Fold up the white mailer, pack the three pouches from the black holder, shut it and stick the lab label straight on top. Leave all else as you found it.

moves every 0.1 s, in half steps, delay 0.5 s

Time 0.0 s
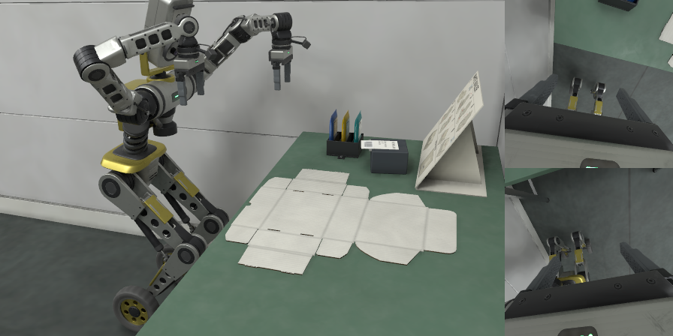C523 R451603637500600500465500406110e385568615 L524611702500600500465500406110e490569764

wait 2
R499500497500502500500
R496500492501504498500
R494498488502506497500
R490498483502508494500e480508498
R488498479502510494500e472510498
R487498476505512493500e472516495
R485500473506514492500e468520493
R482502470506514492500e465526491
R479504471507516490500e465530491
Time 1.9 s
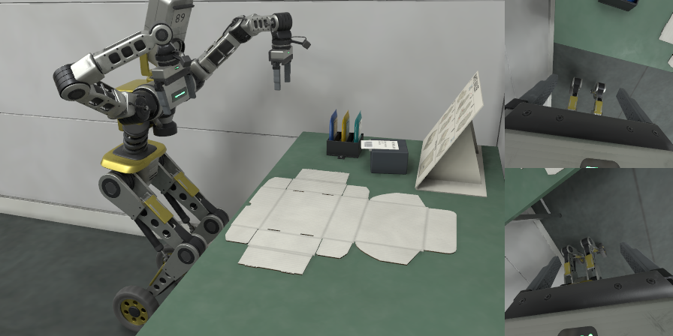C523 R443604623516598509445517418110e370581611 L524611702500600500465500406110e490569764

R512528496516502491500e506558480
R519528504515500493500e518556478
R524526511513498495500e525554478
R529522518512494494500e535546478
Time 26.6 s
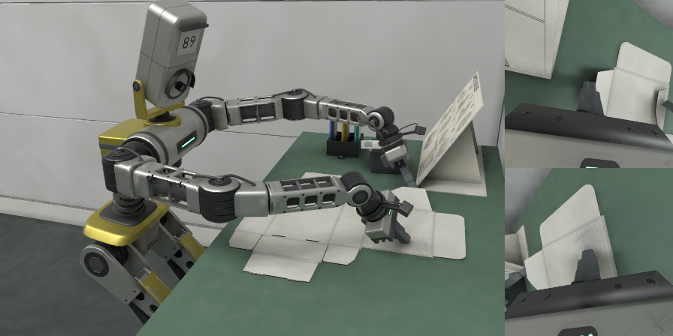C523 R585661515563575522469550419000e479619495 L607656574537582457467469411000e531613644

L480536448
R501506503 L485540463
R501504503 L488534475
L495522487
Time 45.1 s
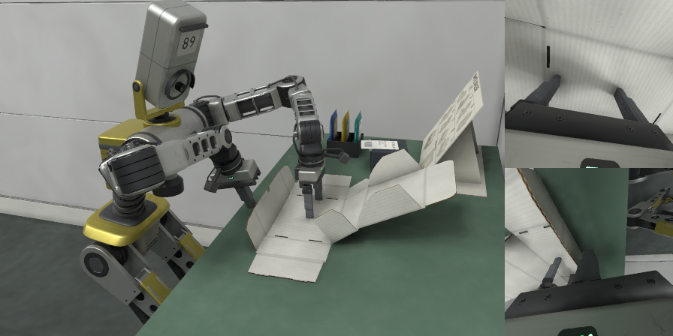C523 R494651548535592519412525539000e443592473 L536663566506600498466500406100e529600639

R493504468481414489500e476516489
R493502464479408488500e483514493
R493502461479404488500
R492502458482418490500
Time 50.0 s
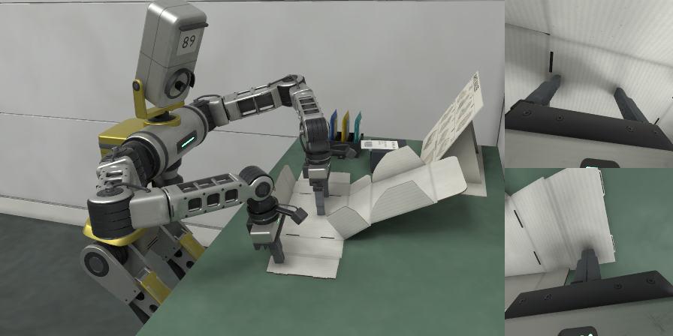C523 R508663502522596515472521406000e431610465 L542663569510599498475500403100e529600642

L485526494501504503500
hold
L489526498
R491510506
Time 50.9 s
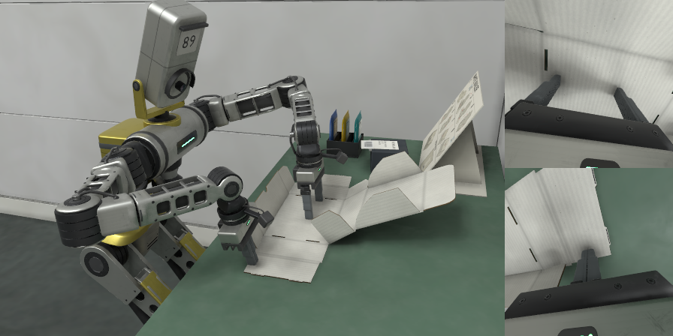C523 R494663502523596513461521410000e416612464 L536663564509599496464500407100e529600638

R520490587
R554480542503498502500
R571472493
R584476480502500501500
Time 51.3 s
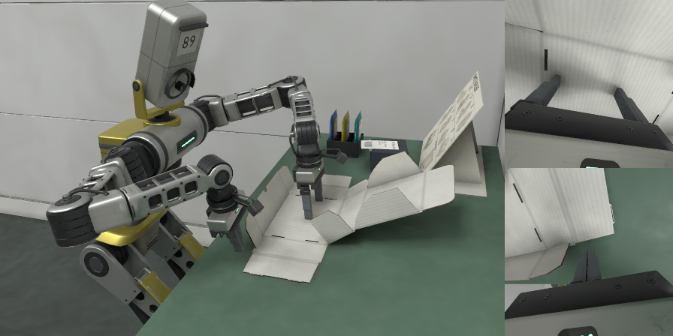C523 R485657509518596520465525410000e411612464 L536663564509600496464500407100e529600638

R592486498501500503500
R582498532501498503500
R566506560502498501500e585480532
R541520574502500501500
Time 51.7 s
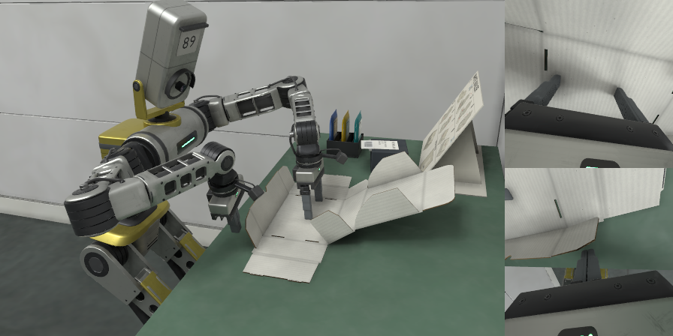C523 R488653524513596526469529410000e426606465 L536663564509600496464500407100e529600638

R520530577
R496536570502500501500
R481532555
R486520531
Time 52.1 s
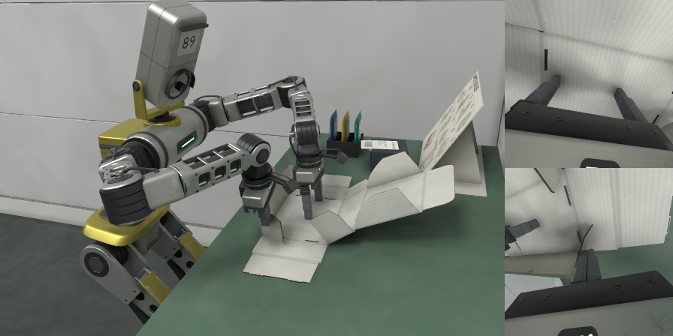C523 R504650525511596527469529410000e440603468 L536663564509600496464500407100e529600638

R497504501
R513480460
R521460424
R500450412499500497500e442490475
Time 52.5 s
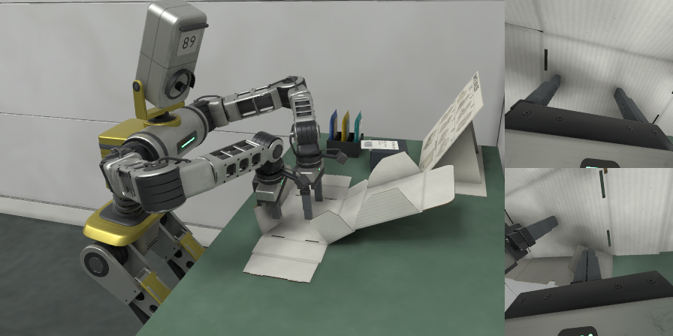C523 R509655541510596528469529410000e453602474 L536663564509600496464500407100e529600638

R478450419
R480470452498500499500
R496492485
hold
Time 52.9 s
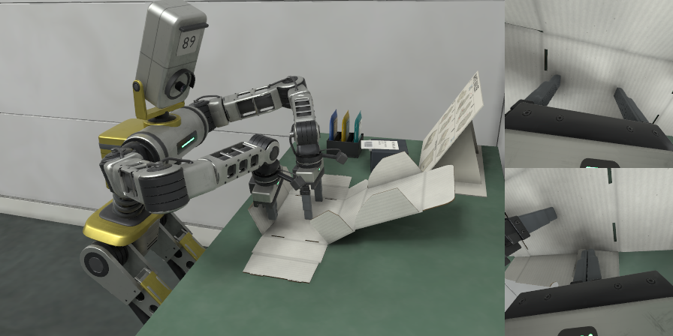C523 R508656542510596528469530410000e453602474 L536663564509600496464500407100e529600638

R501502498
hold
hold
R488474475497500501500
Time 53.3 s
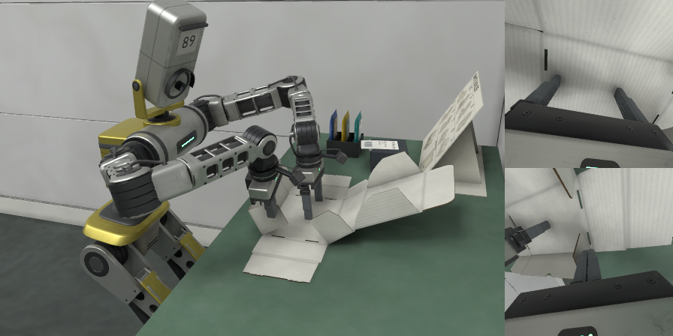C523 R506646526512595528469530410000e441601469 L536663564509600496464500407100e529600638

R479452446493498503500
R488474419487494508500
R508510401479492512500
R516528392474490513500e508498503
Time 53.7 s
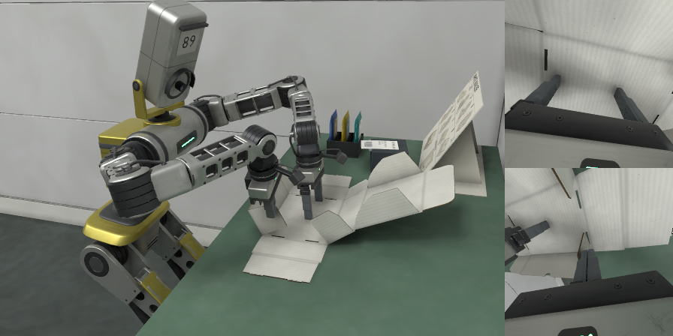C523 R506646526511596527469529410000e441601469 L536663564509600496464500407100e529600638

R516534392475490512500e508498503
R508546401479492510500
R502562416484494509500
R499572441489498505500
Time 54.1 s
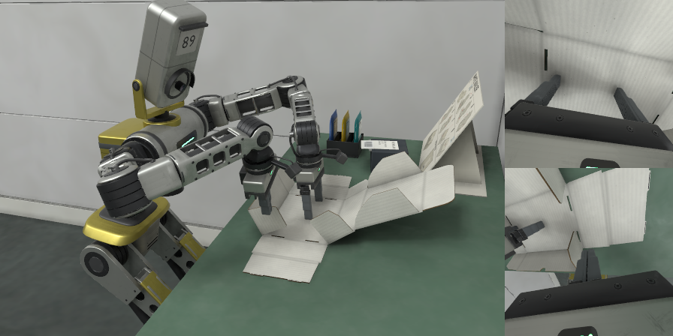C523 R503640515509597522470524408000e437600468 L536663564509599496464500407100e529600638

R495576465
R496564485
R501548496
R503526502500498500500
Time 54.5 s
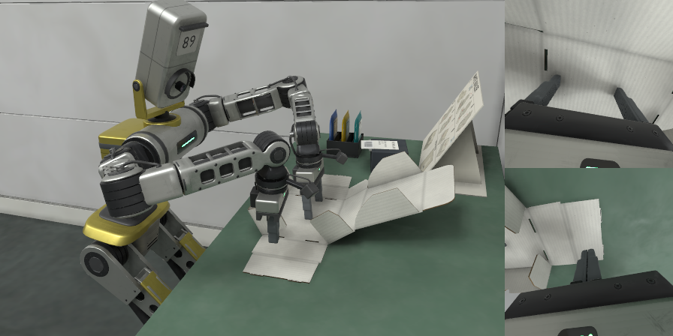C523 R505649490499600504476504403000e437603468 L536663564509600496464500407100e529600638

hold
hold
R506506512
R510506521501500498500
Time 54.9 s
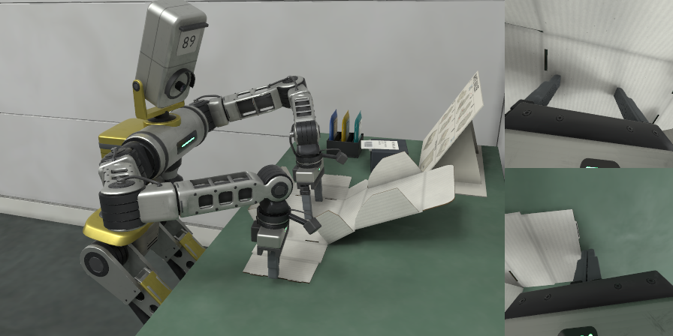C523 R505662484497600501476500403000e436607467 L536663564509600496464500407100e529600638

R510498521498500492500
R507490517497500483500
R507480517495502472500
R508476520498504464500
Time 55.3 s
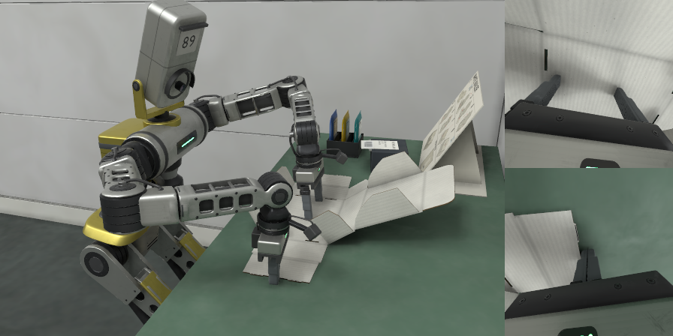C523 R505664484498600501477500403000e436608467 L536663564509600496464500407100e529600638

R509476526507508459500
R510476528517514458500
R512476532536516466500
R512476535550516476500
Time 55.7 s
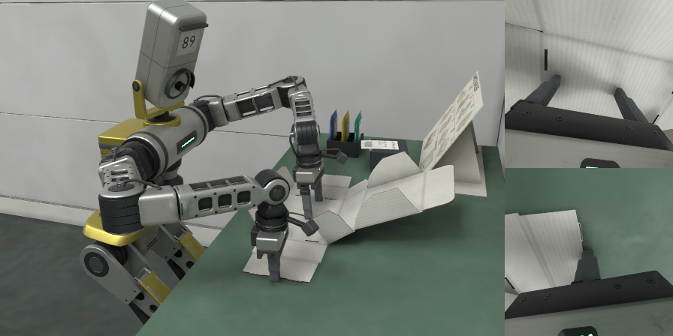C523 R505664485503600497475498403000e435608466 L536663564509600496464500407100e529600638

R512476540560514488500
R514484544564510498500e490506500
R513506538569508509500e503506499
R511522530572508516500 L492526497
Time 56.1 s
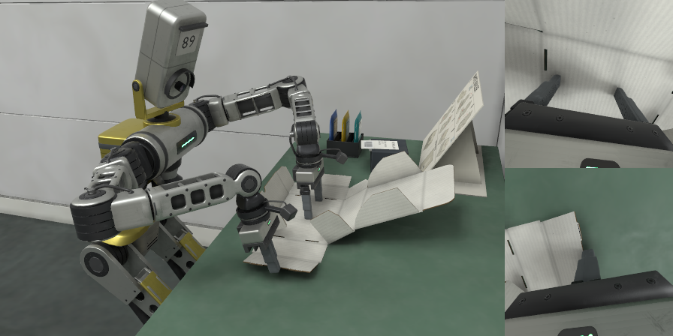C523 R506658487531595496467507406000e422610464 L536663564509600496464500407100e529600638

R513510531561508513500
R517488539545508505500
R517474546526506501500
R517468546509502501500
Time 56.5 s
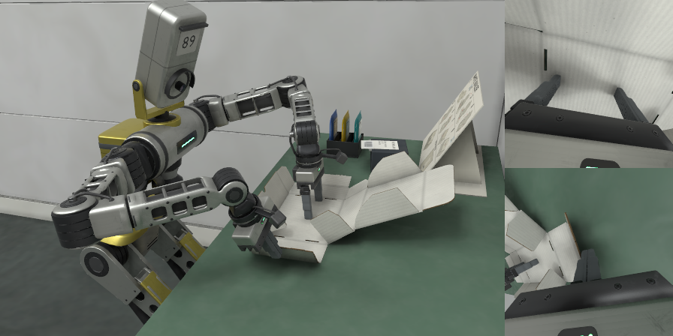C523 R508653494541586529459546421000e415613464 L536663564509600496464500407100e529600638

R519468547497498501500
R519470547490496500500
R519474547486496500500
R520478545484496501500
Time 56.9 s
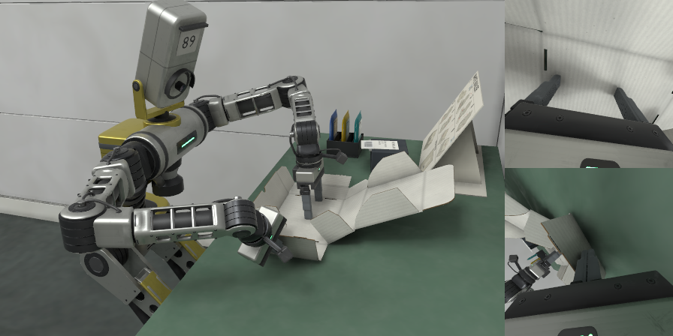C523 R510653502538567563450573453000e418615464 L536663564509600497464500407100e529600638

R518484544482496502500e540468508
R518488541482496502500
R512496525489496502500
hold
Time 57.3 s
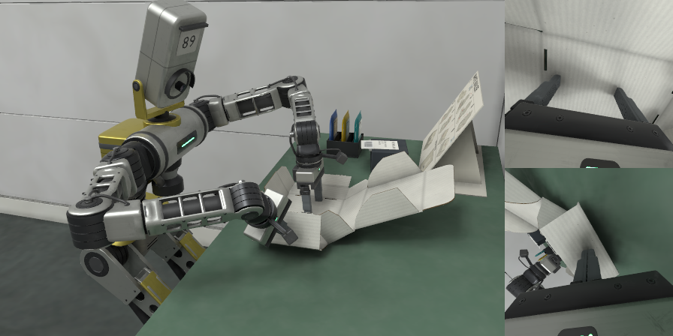C523 R513647511537569562450571451000e422613464 L536663564509600497464500407100e529600638

R503506499
R504506501 L492526497
R502508497503500499500
R493518471516504499500
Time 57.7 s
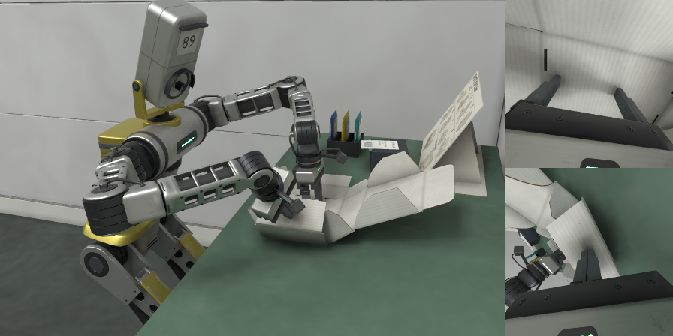C523 R517642520535577554451564440000e431607465 L536663564509600497464500407100e529600638

R483528444526508498500
R478530434526508498500
R476526432518504498500
R476518430508504498500
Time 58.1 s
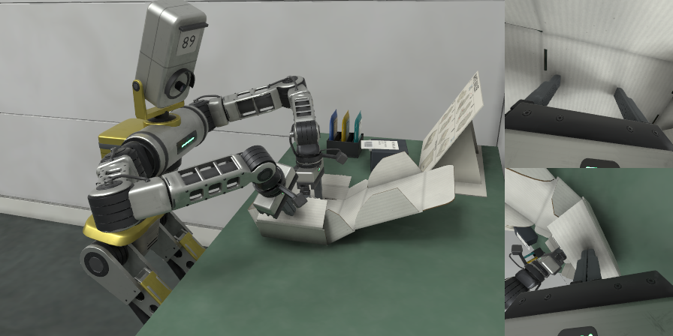C523 R517642521534578553451562439000e432606466 L536663564509600496464500407100e529600638

R477508431495504497500
R482478441466500493500
R487448455440496492500
R497428476430490500500e524450504
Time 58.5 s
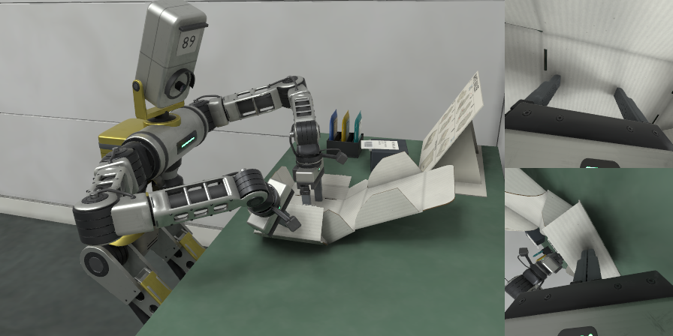C523 R514645512537569562450571451000e423612464 L536663564509600496464500407100e529600638

R503426492432486507500
R504452501457490506500
R503484499
hold
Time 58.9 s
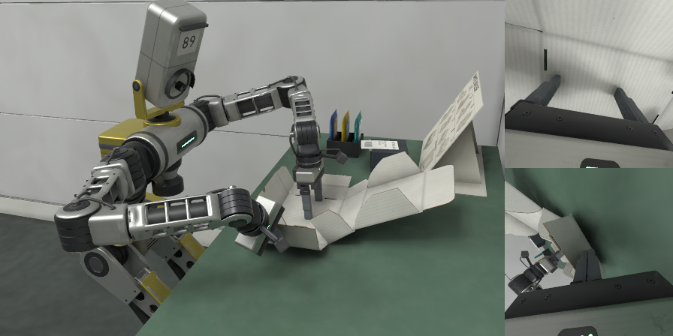C523 R509645498540572557452569447000e415614464 L536663564509600497464500407100e529600638

hold
R518496549488492504508 L494492501501502503474
R531490596474482506515 L495458504501502503460
R534488616470482508500e599440537 L500428514496500499460e491462520
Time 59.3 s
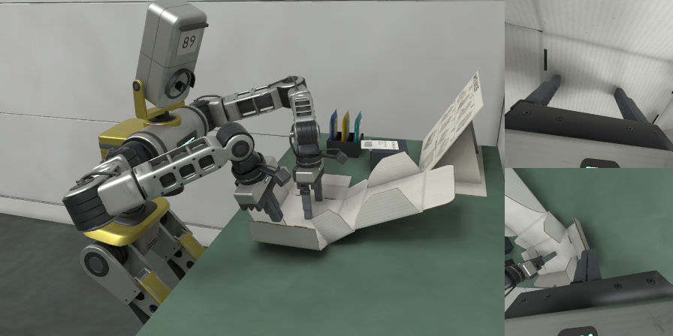C523 R508631495536590523457538418000e422604465 L536663564509600496464500407100e529600638

R533494610473486508518e600438549 L499420523495498497464
R540506608477492506500e600448559 L498422542492496494500
R544518606479496505519e600460569 L495426557486496493483
R543528600482500505500e594470575 L491432566485496494500
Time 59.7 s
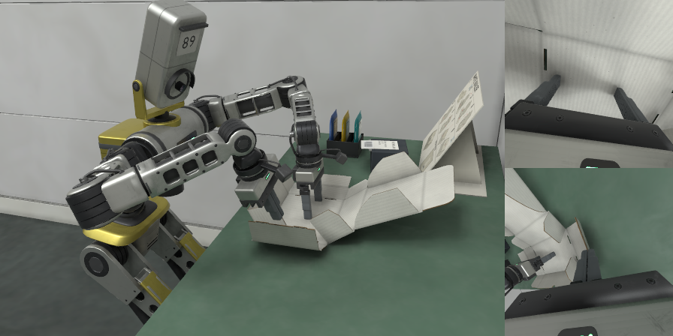C523 R510631499534592520458534416004e426602466 L535663564508600497463500407095e529600638

R537540587484500501521e582484571 L483442571486496495496
R528568558490500500500e560508546 L467464579489498502500
R517594531497500501517e541530521 L451484585492500509495
R511598515e527538507 L439502584491502516500
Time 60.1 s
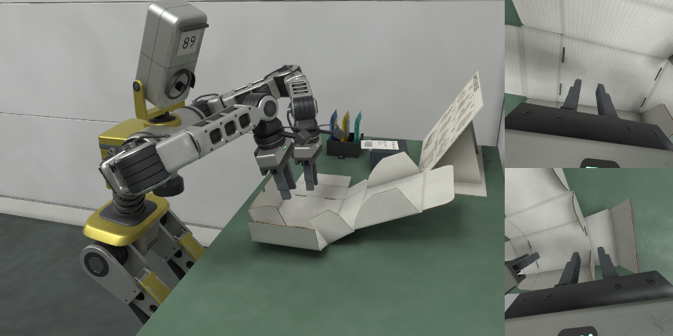C523 R518630523528596503466513407033e448590476 L535646570510599493464497407028e526592646

R506590509500500500509 L430514583491502520500
R502570504 L427524574490504522500
R502554501 L430530559490504522500
R501542498 L453532533494502515500
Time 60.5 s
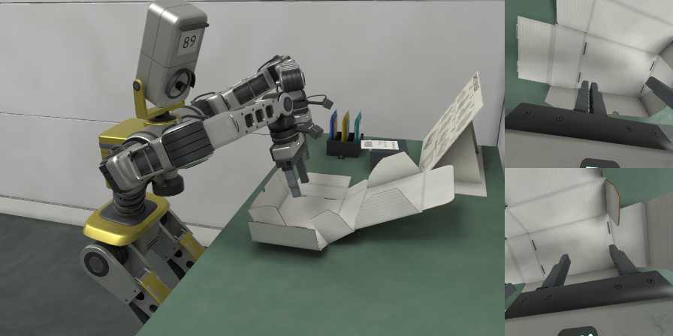C523 R526639542525596491466500406073e466586491 L530634586513597482467488407004e521590667

R500534500 L481530514
R499524497 L494520501501502503500
L500508500
hold
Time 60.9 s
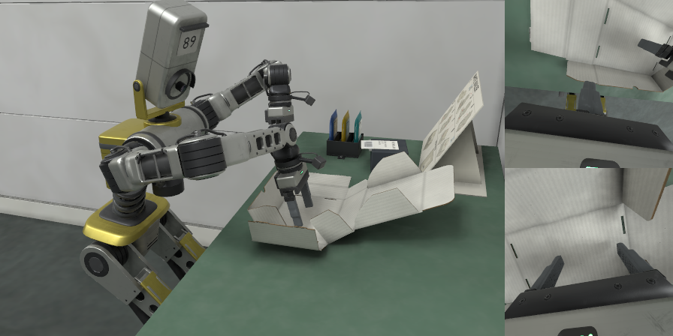C523 R527659544525597491466500406099e471594492 L516636604501597474467476409000e512599688

hold
hold
hold
L505502496
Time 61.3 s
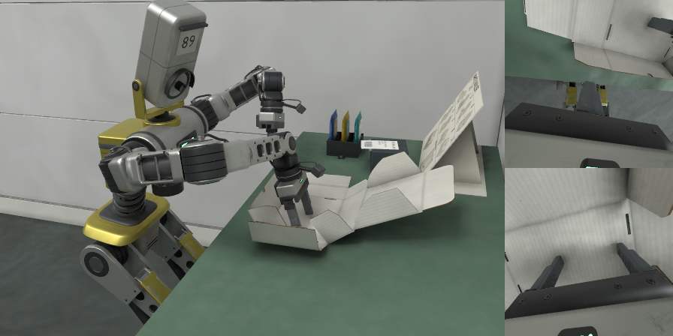C523 R528663544526596491466500406099e472596492 L509642608494596471468471410000e508604695

hold
L504502498
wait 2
L508550496e501510503
L520588492
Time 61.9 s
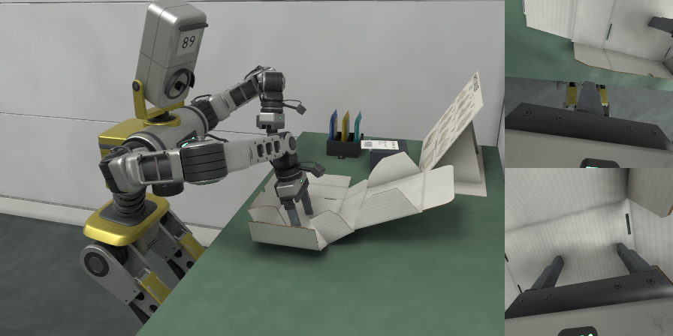C523 R528663544526596491466500406099e472596492 L510642608494596471468471410000e508604694

L547552489
L572498487501500503500
L579478470
L571484447502500501500e544478440
L543494423502500501500e548474424
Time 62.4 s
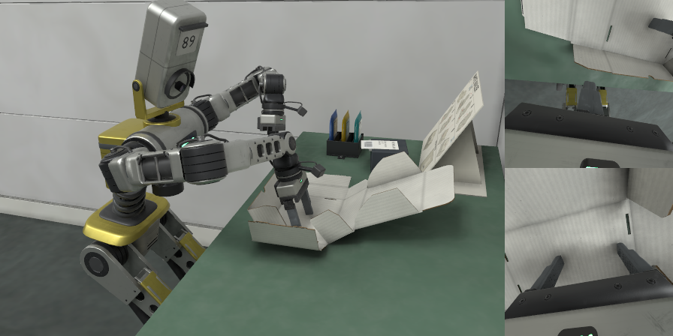C523 R528663544526596491466500406099e472596492 L511649608494596471468471410000e508606694

L514504410501500503500e545480421
L486518415
L466530426499502502500
L454538447
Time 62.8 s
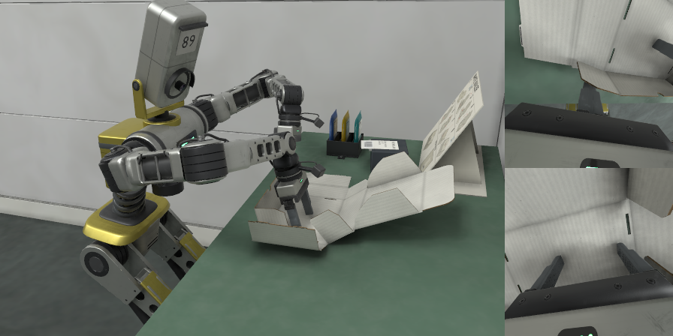C523 R528663544526596491466500406099e472596492 L523650604492596472468471410000e513606690

L451536466
L470522484
L497504501
L537476528
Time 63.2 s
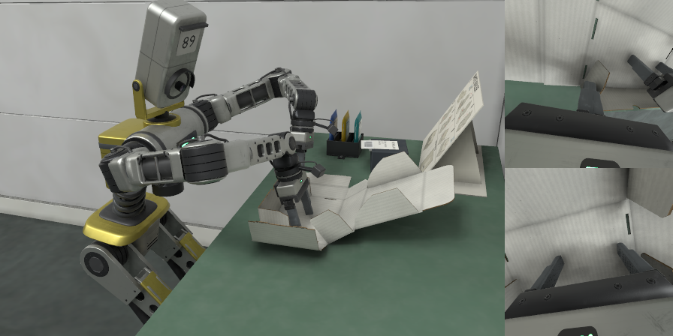C523 R528663544526596491466500406099e472596492 L527651587490596473468471410000e523602673

L568452552500498500500
L567440568499494497500e470488562
L555438572498490496500e465486561
L571440549496476495500e477488537
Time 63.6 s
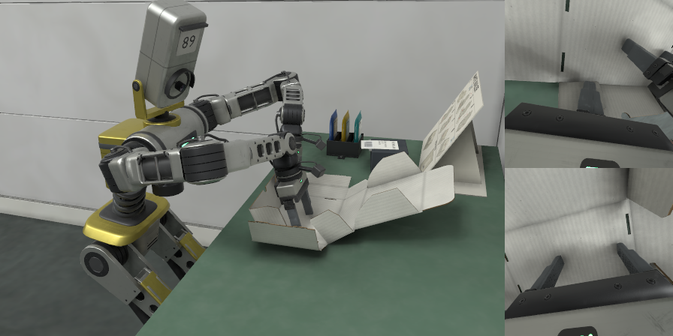C523 R528663544526596491466500406099e472596492 L518657578490596472468471410000e526603665

L596450515495460494500e494486505
L608482487498448499500e513488470
L610516474504438508500e526492445
L613538466507432515500e533500428
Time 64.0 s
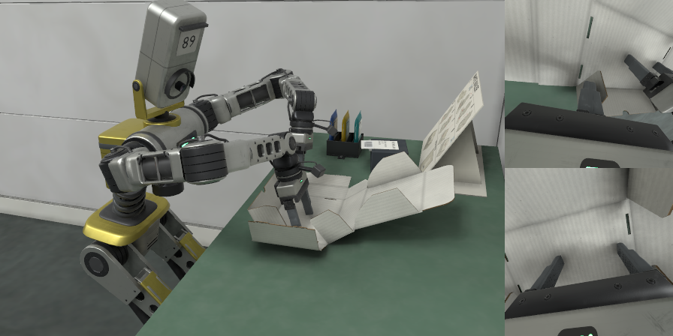C523 R528663544526596491466500406099e472596492 L529648588491595472469470410000e522602675

L614546462506428516500e533500413
L611548460506428516500
L604546462505434513500
L566532475504458508500
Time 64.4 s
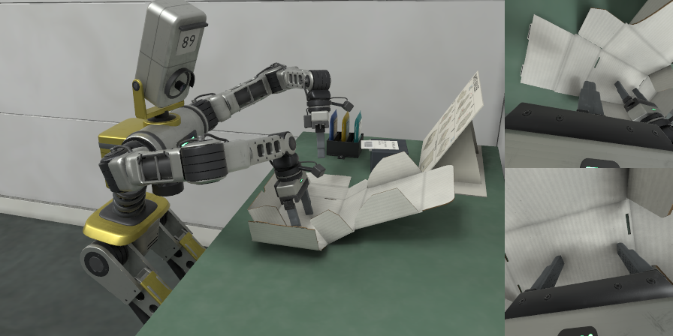C523 R528663544526596491466500406099e472596492 L548638594503595468494468405000e520599677

L524514490
L505504496
hold
L505508493500500500500
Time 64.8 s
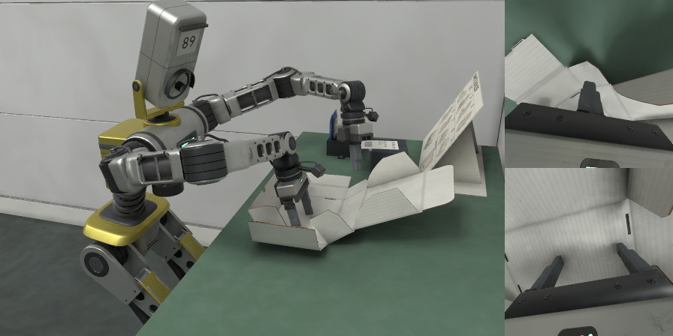C523 R528663544526596491466500406099e472596492 L575648585506597476552476418000e528600653

L520540482
L535576471
L522580482500502500500
L499556502497504498500
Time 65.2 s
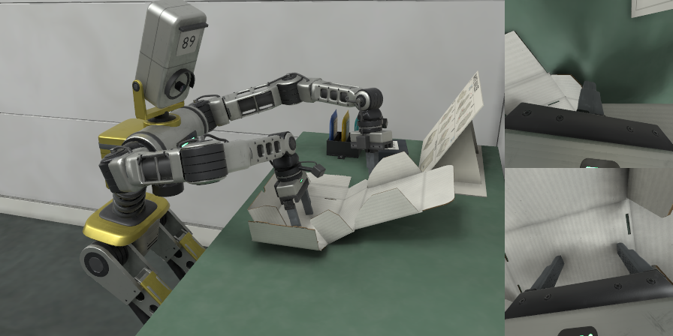C523 R528663544526596491466500406099e472596492 L580650584506597478562479425000e529601649

L481504524495506497500
L464464541494512498500
L453440536486522493500
L441440525481530489500
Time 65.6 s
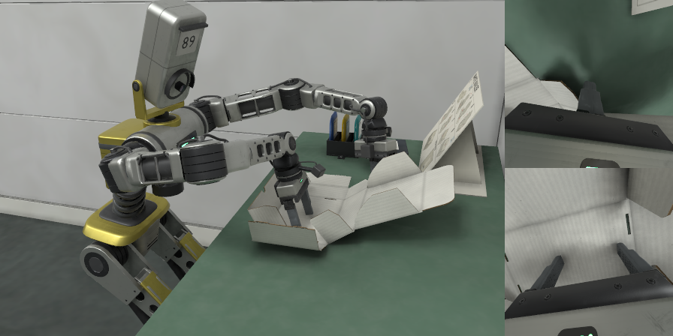C523 R528663544526596491466500406099e472596492 L584661579506597478562479425000e530608643

L433452505477538484500
L429462483476540479500
L433480453480528479500e486500534
L442498433487514484500e499490497
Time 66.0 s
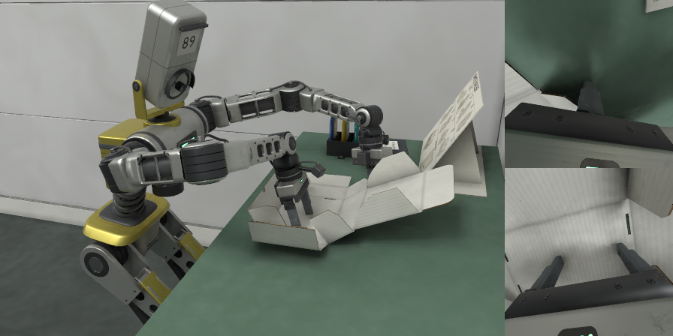C523 R528663544526596491466500406099e472596492 L580660584507596473557474422000e529606653

L459522426492504487500
L477540428494498491500
L492550438496496495500
L504550452498496496500
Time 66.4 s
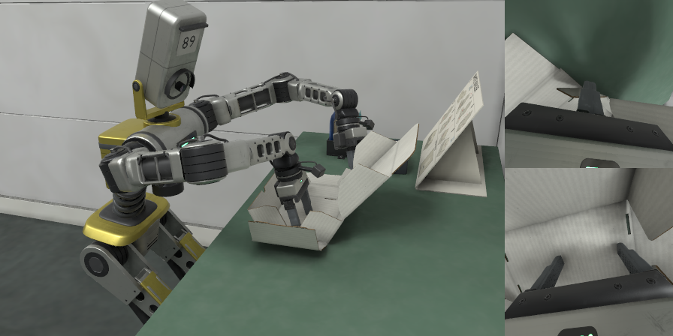C523 R528663544526596491466500406099e472597492 L566649586511589456531455416000e524605672

L507534476499498497500
L505510496
L503472531501502503500
L504442564502504508500
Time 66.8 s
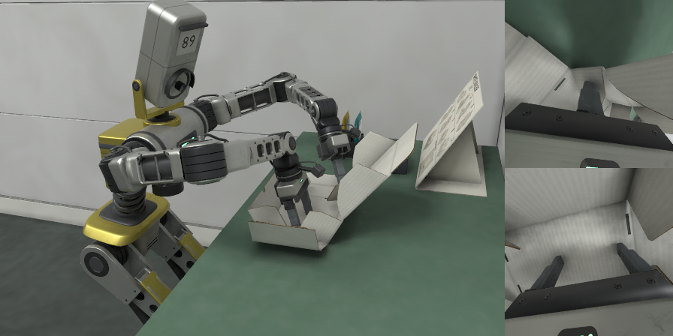C523 R528663544526596491466500406099e472596492 L556653569519583448521445419000e526605665

L524436582504506512500
L541446582505506513500
L531468553503504509500
L512488518
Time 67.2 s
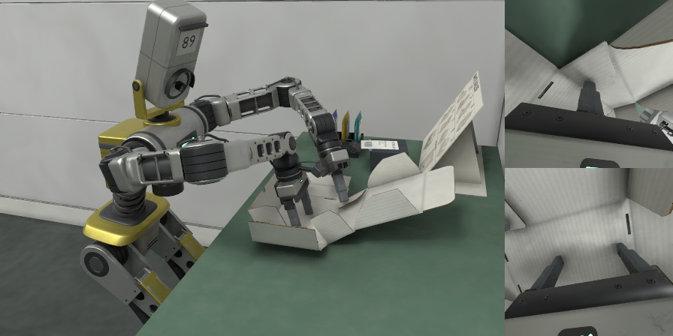C523 R528663544526596491466500406099e472596492 L556658565520583448521445419000e527606665

L503500502
hold
hold
hold
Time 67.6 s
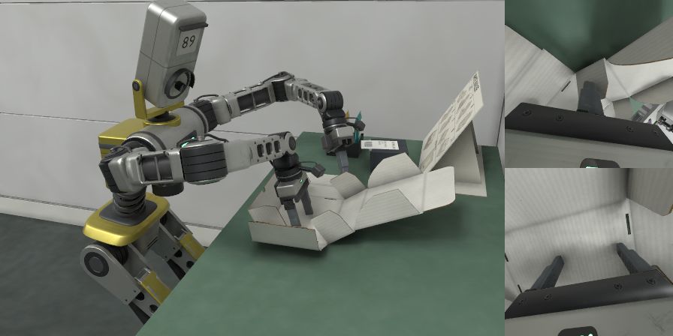C523 R528663544526596491466500406099e472596492 L561646581513585449522448418000e523605673

hold
L503504499
hold
hold
